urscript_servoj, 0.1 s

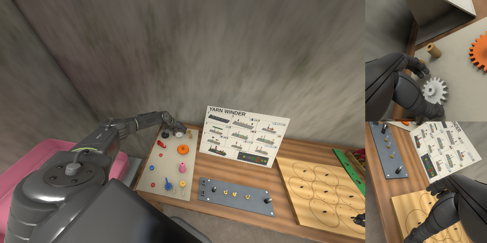R joints -29 77 23 94 111 -65 -66, 400 -462 209, 0 0 -100, 58 82 0, 81, tips 13 -10 103, 18 89 104, 3 90 105, -11 90 102, -24 88 86. L joints 48 46 -70 57 105 -38 -55, 575 319 33, 0 1 -100, -73 69 0, 61, tips 13 -2 105, 20 -76 105, 5 -76 105, -9 -34 55, -19 -34 49. Torso joints 809. Base. Camera 124 39 701, 61 34 -72, 49 -87 0
servoj([-0.5146, 1.3386, 0.4022, 1.6349, 1.9448, -1.1400, -1.1443]) # right
rq_move(0) # right
set_thumb([0.013, -0.010, 0.103]) # right
set_index([0.018, 0.089, 0.104]) # right
set_middle([0.003, 0.090, 0.105]) # right
set_ring([-0.011, 0.090, 0.102]) # right
set_little([-0.024, 0.088, 0.086]) # right
servoj([0.8405, 0.8030, -1.2253, 0.9952, 1.8258, -0.6560, -0.9589]) # left
rq_move(61) # left
set_thumb([0.013, -0.002, 0.105]) # left
set_index([0.020, -0.076, 0.105]) # left
set_middle([0.005, -0.076, 0.105]) # left
set_ring([-0.009, -0.034, 0.055]) # left
set_little([-0.019, -0.034, 0.049]) # left
set_torso([0.809])
set_base([0.000, 0.000, 0.0000])

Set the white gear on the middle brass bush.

servoj([0.8309, 0.7848, -1.2156, 0.9627, 1.8366, -0.6549, -0.9885]) # left
rq_move(62) # left
set_little([-0.019, -0.034, 0.048]) # left
set_base([0.000, 0.000, 0.0001])
